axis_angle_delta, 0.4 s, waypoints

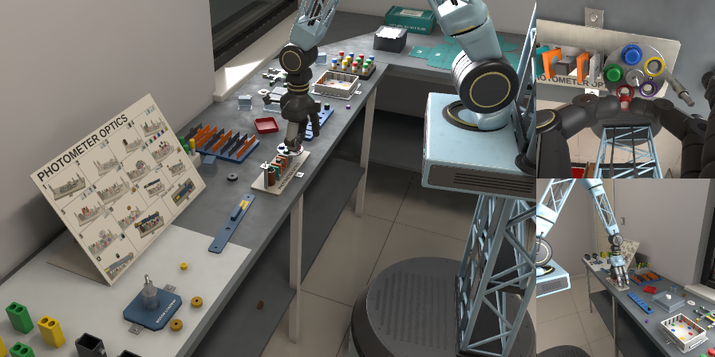R 522 -13 68, -1 0 -100, -9 -100 0, 8, tips 0 -18 158, 30 96 176, 0 14 160, -30 95 176. Base. Camera 255 1297 888, 22 -79 -58, -97 -25 -1

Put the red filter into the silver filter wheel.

position: 0.0 0.0 -0.3; rotation: 0.00 -0.25 0.97 0.4; gripper: 0.0; thumb: 0.0 0.6 -0.3; index: 0.0 0.1 0.0; middle: 0.0 -0.8 -0.4; ring: 0.0 0.0 0.0
base: 0.1 0.0 0.0
